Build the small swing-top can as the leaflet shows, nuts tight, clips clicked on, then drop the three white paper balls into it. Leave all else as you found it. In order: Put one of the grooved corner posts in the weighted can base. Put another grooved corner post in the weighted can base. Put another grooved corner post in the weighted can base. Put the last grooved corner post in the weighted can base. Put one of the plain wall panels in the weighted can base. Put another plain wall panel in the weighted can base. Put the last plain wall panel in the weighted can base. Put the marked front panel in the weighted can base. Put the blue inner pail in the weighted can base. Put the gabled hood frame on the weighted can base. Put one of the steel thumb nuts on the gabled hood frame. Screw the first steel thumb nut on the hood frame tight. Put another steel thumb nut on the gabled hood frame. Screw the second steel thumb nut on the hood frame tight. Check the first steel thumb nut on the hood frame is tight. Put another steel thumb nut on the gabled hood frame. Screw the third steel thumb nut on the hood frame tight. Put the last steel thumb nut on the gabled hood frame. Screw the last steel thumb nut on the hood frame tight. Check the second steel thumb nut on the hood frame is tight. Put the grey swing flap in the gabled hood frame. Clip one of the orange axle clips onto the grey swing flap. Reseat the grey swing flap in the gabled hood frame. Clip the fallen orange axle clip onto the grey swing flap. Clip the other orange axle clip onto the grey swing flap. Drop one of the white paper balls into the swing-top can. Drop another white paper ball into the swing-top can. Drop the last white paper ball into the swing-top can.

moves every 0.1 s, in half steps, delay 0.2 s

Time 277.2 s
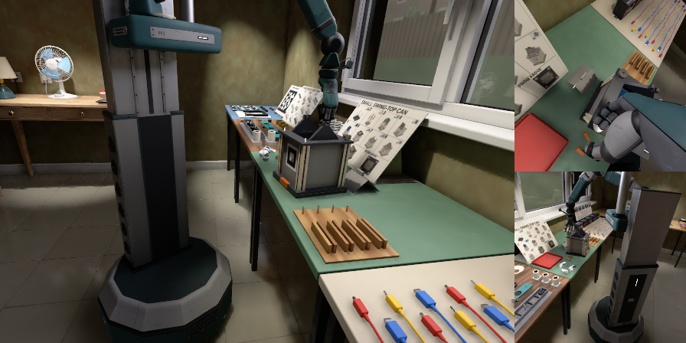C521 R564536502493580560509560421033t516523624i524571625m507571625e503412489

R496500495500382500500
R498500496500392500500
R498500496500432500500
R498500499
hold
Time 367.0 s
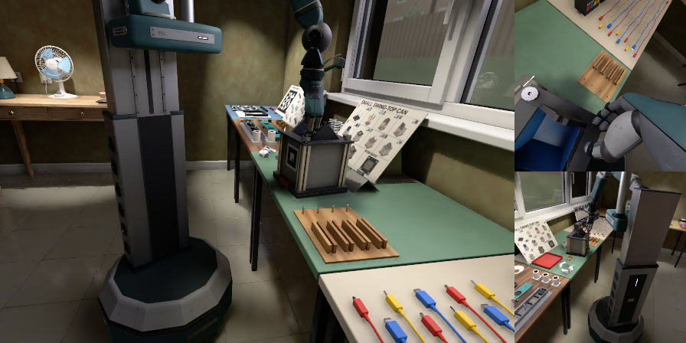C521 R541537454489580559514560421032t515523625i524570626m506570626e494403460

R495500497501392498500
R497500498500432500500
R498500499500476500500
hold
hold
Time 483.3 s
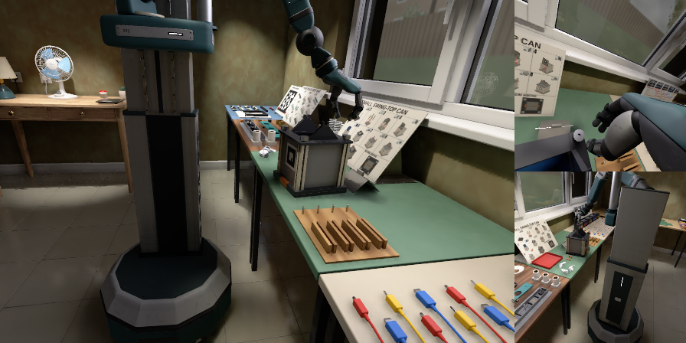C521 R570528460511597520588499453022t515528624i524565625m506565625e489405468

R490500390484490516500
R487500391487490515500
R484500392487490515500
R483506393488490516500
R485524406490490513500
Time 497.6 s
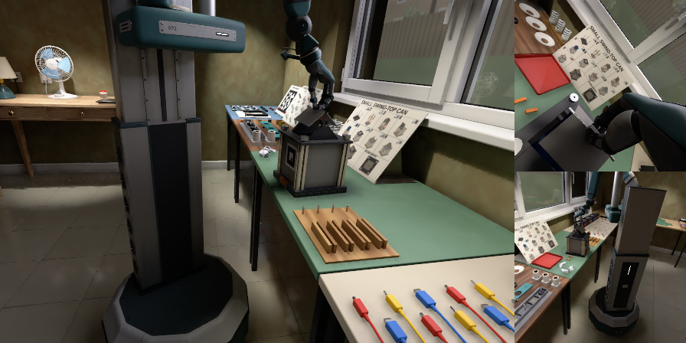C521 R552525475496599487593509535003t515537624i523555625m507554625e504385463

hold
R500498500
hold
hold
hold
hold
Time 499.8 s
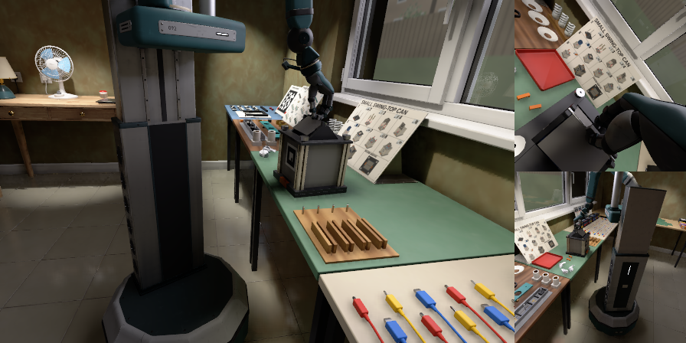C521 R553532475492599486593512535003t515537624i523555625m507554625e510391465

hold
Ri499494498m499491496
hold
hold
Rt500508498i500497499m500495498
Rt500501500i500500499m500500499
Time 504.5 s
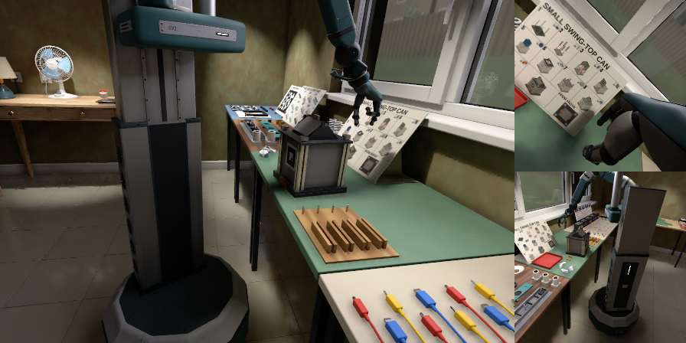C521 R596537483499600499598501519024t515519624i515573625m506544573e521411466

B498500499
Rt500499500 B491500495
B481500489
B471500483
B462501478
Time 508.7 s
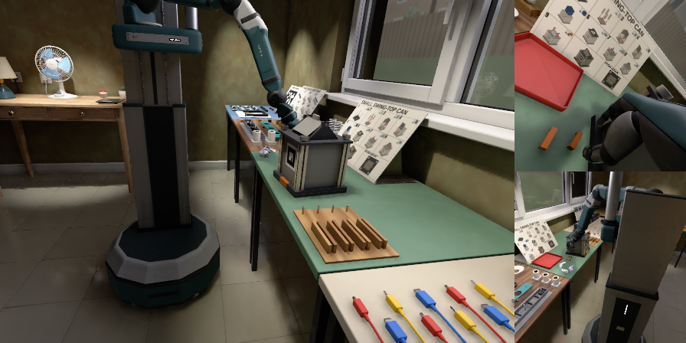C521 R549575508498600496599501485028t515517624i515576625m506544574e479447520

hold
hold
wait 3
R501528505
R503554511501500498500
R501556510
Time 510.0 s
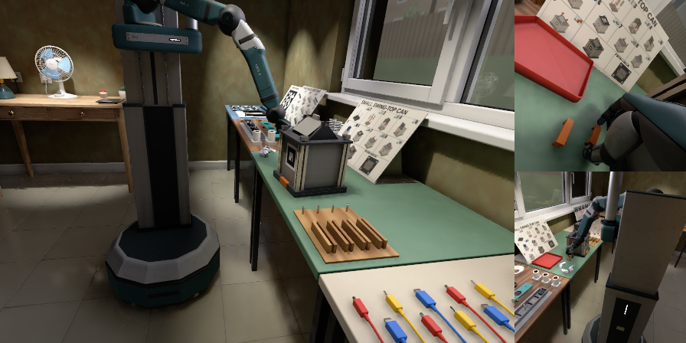C521 R550590510500600497599500485028t515517624i515576625m506544574e477461521

Rt500503500i500498500
Rt500509499i500492499m500500498
Rt501514497i501487497m500500497
Rt501516497i502485497m500500497
Rt501514497i502487497m500500497
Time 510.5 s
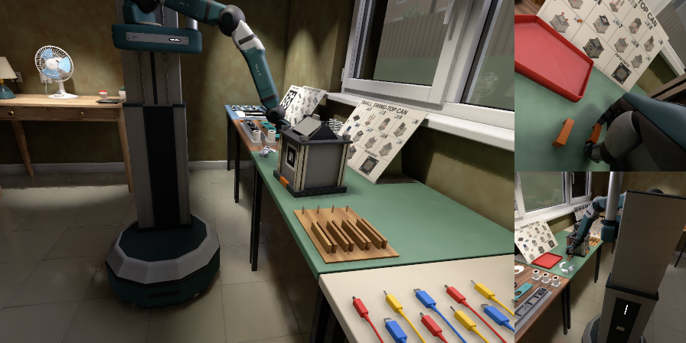C521 R550590510500600496599500485023t515520624i515574625m506543574e477462521

Rm500500497
Ri501487497m500500497
Rm500500497
Rm500500497
hold
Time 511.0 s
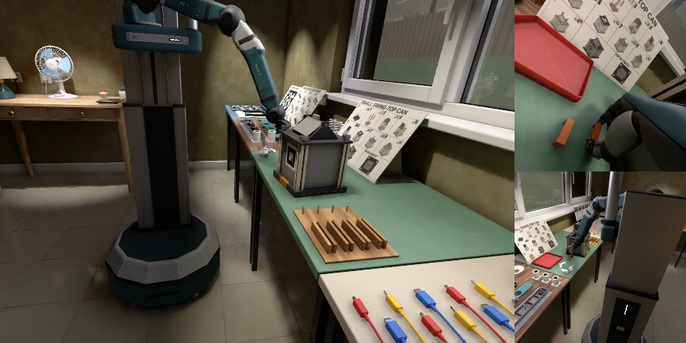C521 R550590510500600496599500485016t515525624i516569624m506544569e477462521

R500498500m500500497
R500486500
R499470502
R498454503500498500500m500501498
R497442510
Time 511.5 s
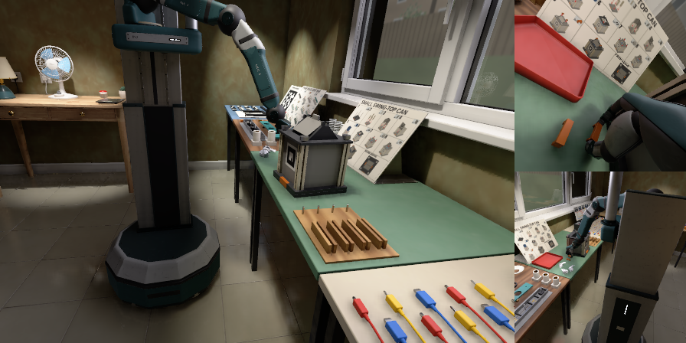C521 R550590510500600496599500485016t515525624i516569625m506544565e477460521

R489434531500494500500
R481430553500490500500
R474432568499488502500
R471434578501486503500
R471436582502486501500
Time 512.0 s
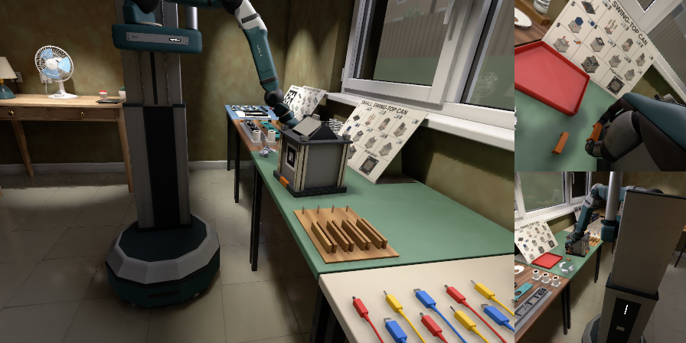C521 R547573516501600496599499490016t515525624i516569625m506545563e480442524

R471436582502486501500
R471436582500484500500
R471436585499484502500
R471434585501484503500
R471434585502484501500
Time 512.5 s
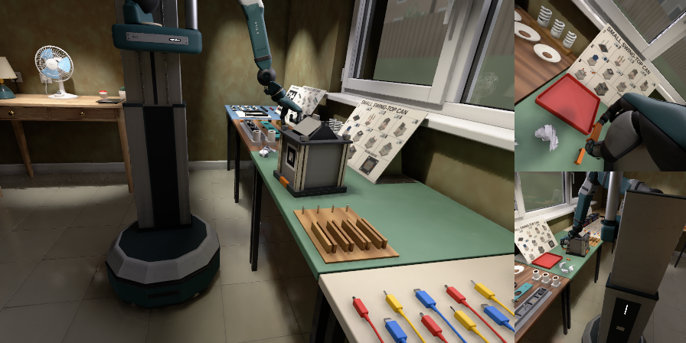C521 R539556537501600496600499503016t515525624i516569625m506545563e478421535

R471436585500482500500
R470436584500482500500
R469436586502484501500
R471438582501484503500
R477450568499486502500
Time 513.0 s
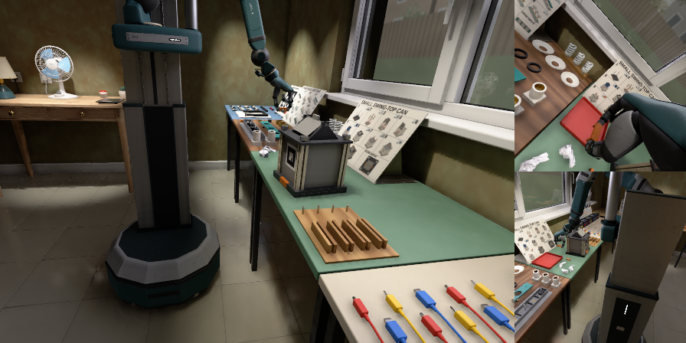C521 R532538559502600496598499519016t515525624i516569625m506545563e471404547

R483464550500490500500
R490480529
hold
R500500504500500500500
hold
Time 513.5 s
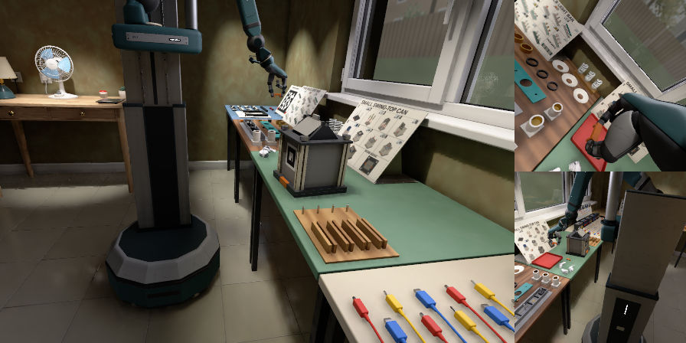C521 R526526574502600497595499530016t515525624i516569625m506545563e463393554

hold
hold
B502500500
B510500500
B521500500
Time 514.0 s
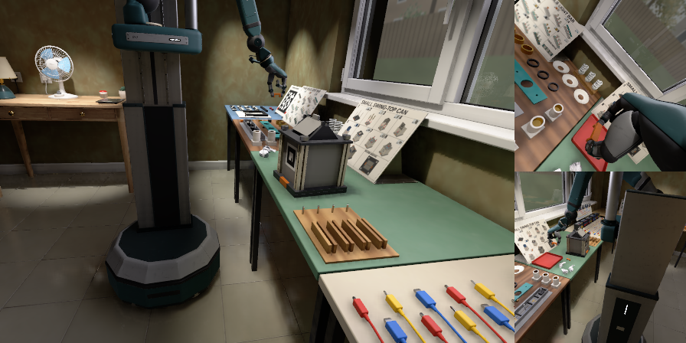C521 R526526575502600497595499530016t515525624i516569625m506545563e463394555

B531500500
B540500499
B549500499
B556500499
B561500500
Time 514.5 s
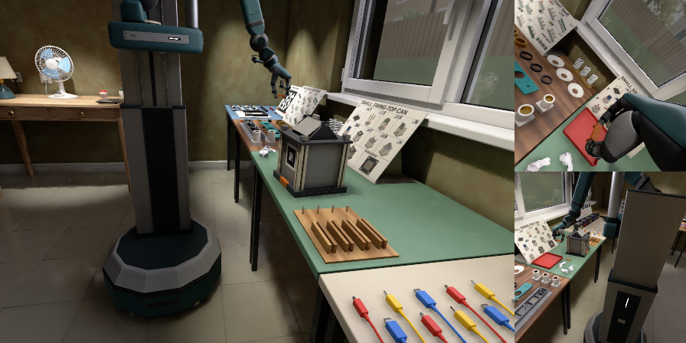C521 R530526560502600497595499530016t515525624i516569625m506545563e466394542

B565500500
B566500500
B566500499
B565500499
B562500499
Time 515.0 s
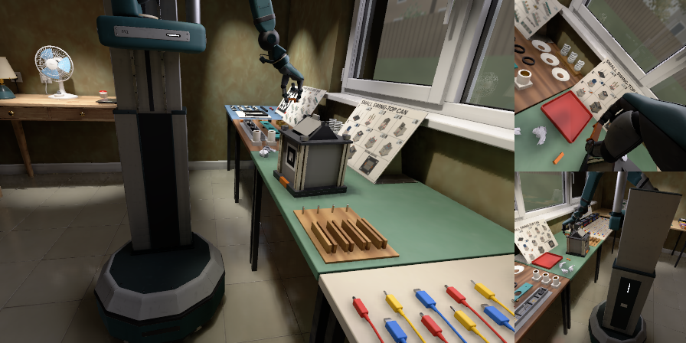C521 R538526530502600497595499530016t515525624i516569625m506545563e475394510

B556500500
B548500500
B540500500
B531500500
B521500500
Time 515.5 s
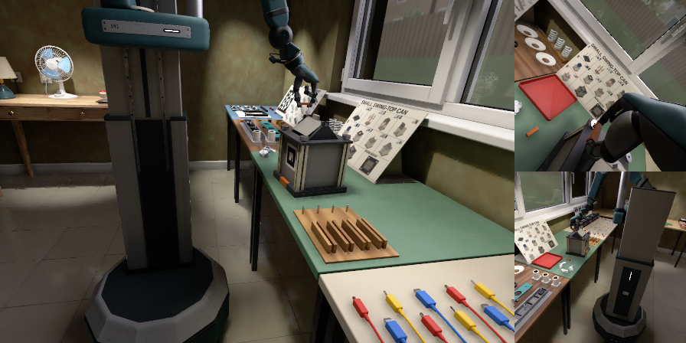C521 R546526496502600497595499530016t515525624i516569625m506545563e483394479

B510500500
hold
hold
hold
hold
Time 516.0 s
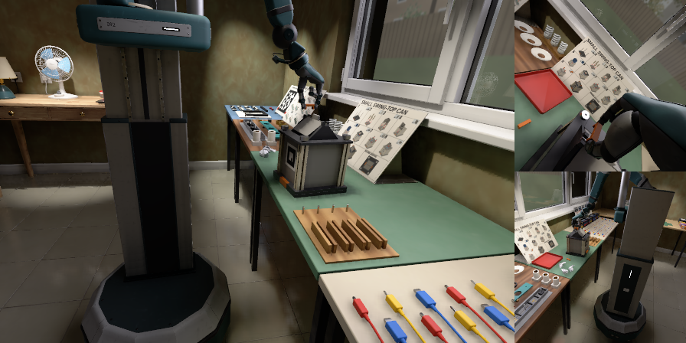C521 R548526489502600497595499530016t515525624i516569625m506545563e485394469

hold
hold
hold
hold
hold
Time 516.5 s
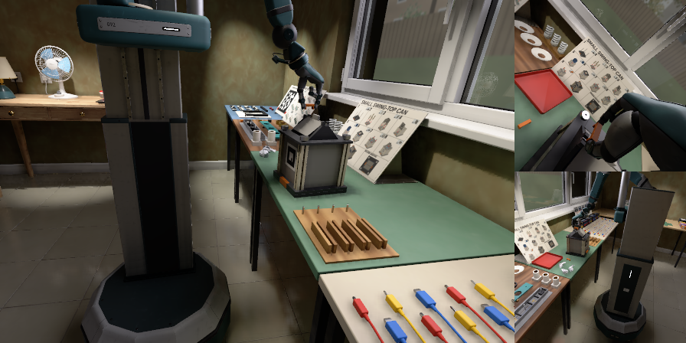C521 R548526489502600497595499530016t515525624i516569625m506545563e485394469

R500514500503506502500
R500526500506512506500
R500526500506508506500
R500518500
R500510500500500500500
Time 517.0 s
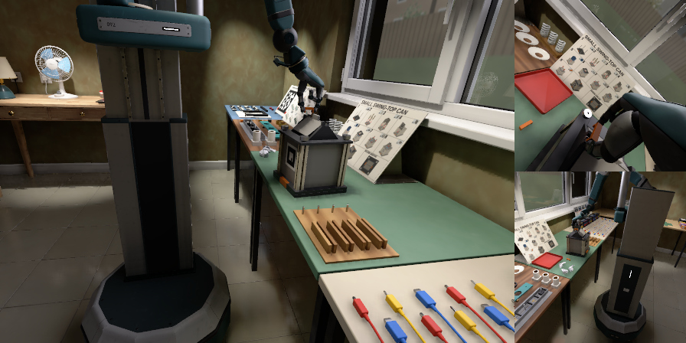C521 R548530489499600500597501525016t515525624i516569625m506545563e486396470

hold
hold
hold
hold
hold
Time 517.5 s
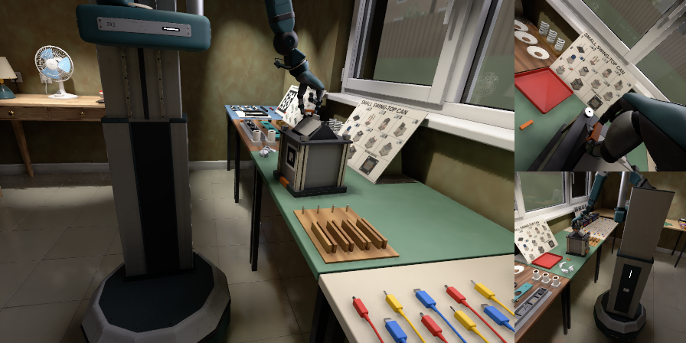C521 R548531489499600500597501524016t515526624i516569625m506545563e487397470

R500504500
hold
R500508500
R500512500
R500514500
R500514500
R500514500
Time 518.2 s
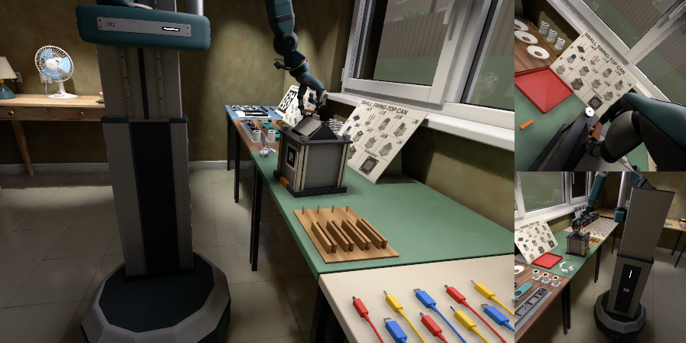C521 R548532490499600500597501524016t515526624i516569625m506545563e488398470

R500516500
R500514500
Rt501513497i501492498
Rt501514497
hold
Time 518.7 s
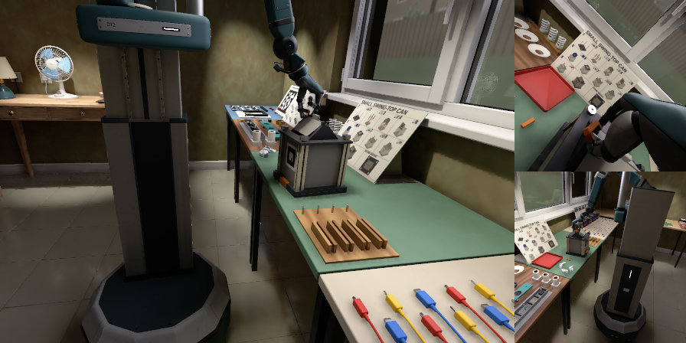C521 R548534489498600500597502524011t515527623i516561623m506545563e489400470

hold
hold
hold
R504506500
R504510500
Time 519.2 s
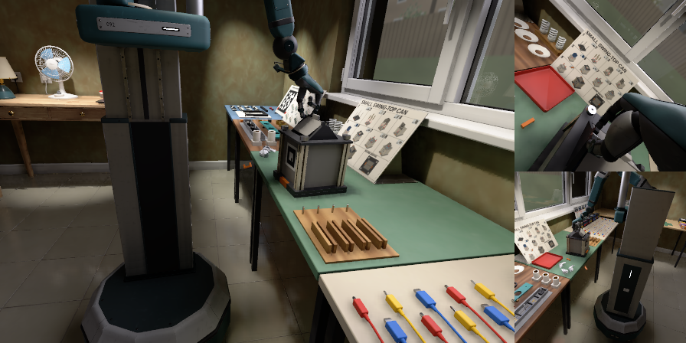C521 R548534489499600500597501524011t515527624i516561623m506545563e489400470

hold
R503506502
hold
hold
hold
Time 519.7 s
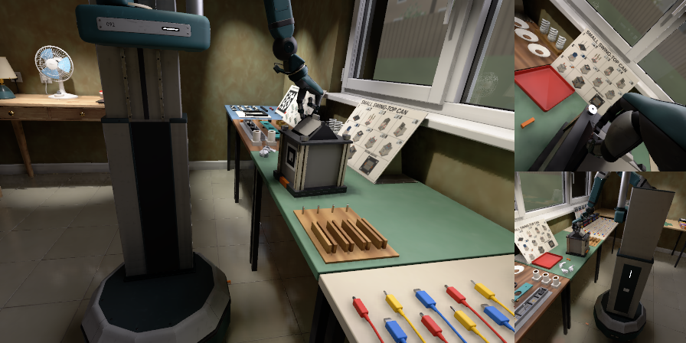C521 R548535489499600500597501524011t515527624i516561623m506545563e489401470

hold
hold
R504494500t502514496
R503488499t502511497i501496499
R504490500t500504499i500498499
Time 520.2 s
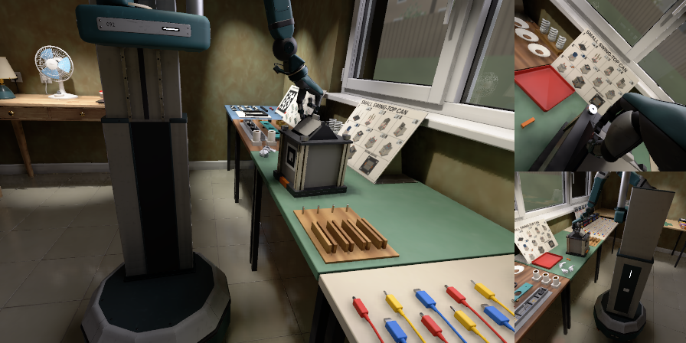C521 R548535489499600500597501524011t515527624i516561623m506545563e489401470

R503492502t500499500i500501500
Rt500497500i500503500
Rt500496500i500505500
Ri500503500
hold
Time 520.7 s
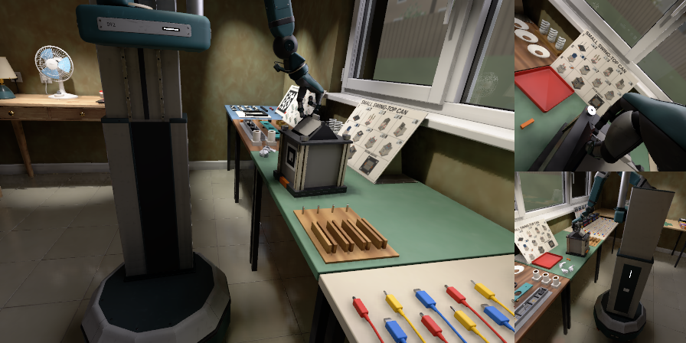C521 R548534490499600500597501524015t515524624i517563623m506545563e489400470

hold
Rt500499500i499503501m500499505
Ri499505501m500498507
Ri499506502m500498508
Rt500499500m500500506
Ri500503501m500501505
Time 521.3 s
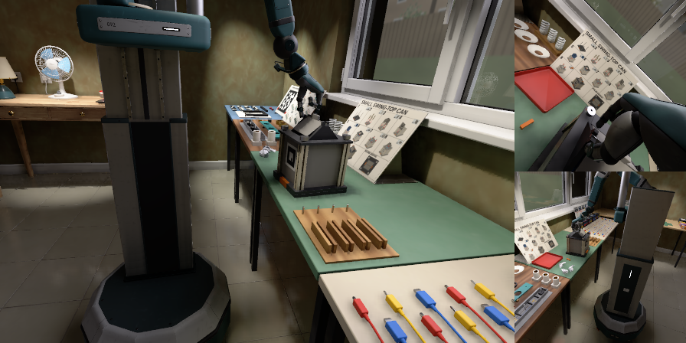C521 R548534490499600500597501525019t515522624i516569624m506543568e489400470

Rt501505500i500496500
hold
Ri500495500
Rt500499500i500498500
Rt500502500i500498500m500500499
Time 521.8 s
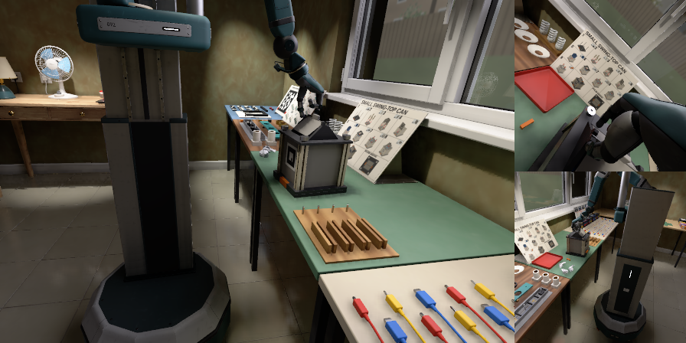C521 R548534490499600500597501525017t515524624i515569625m506543574e489400470

Rm500500498
Rt500504500i500498500m500500497
Ri500498499m500500497
Rt500504499i500498499
Rt500504499i500498499m500500498
Ri500499500
hold
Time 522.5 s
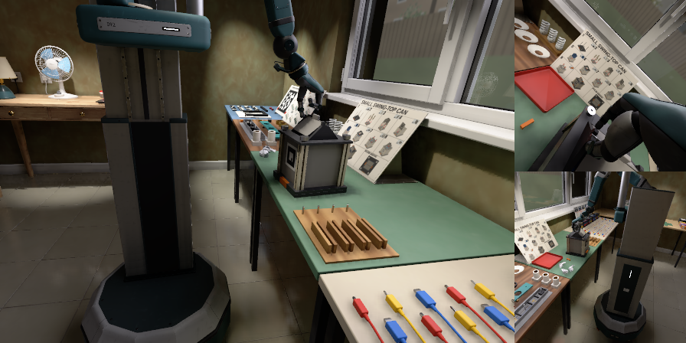C521 R548534490499600500597501525014t515525624i516565624m506544570e489399470

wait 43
R503496499
R503494499
R500492500
R500492500
hold
R500498500
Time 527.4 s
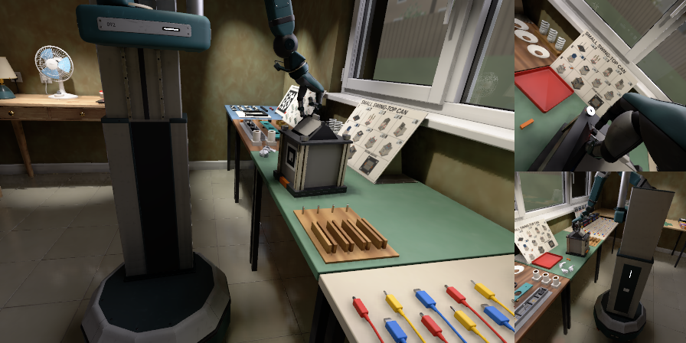C521 R548533489499600500597501524014t515525624i516564625m506544569e488399470

hold
hold
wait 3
R500492500t501506499i500496499
R500484500
R500482500
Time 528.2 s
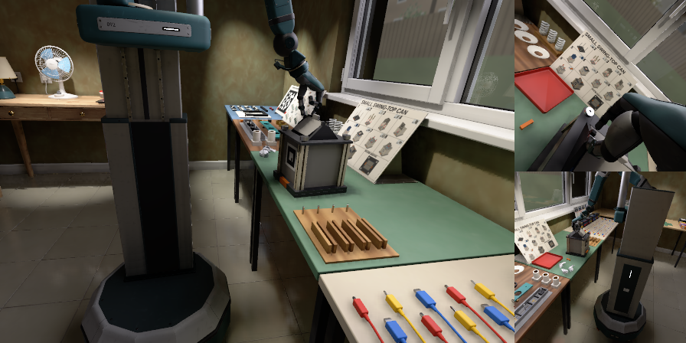C521 R548532489499600500597501524012t515527624i516564625m506544569e488398470

R500482500t500504499i500497499m500500499
Rt499496501i499505501m500500505
R500496500t500501500i500500501m500500504
Rt499495502i499505502m500500502
Rm500500502
